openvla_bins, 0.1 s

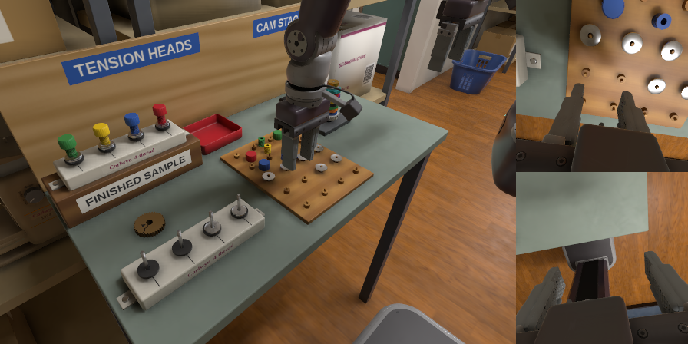R 421 -252 715, 0 78 62, 74 -42 53, 94. L 79 -29 630, -1 79 61, 75 -40 53, 41. Base. Camera 454, 1 -78 -62

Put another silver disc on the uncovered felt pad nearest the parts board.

128 128 128 128 128 128 255 139 124 139 128 128 128 111 128 128 128
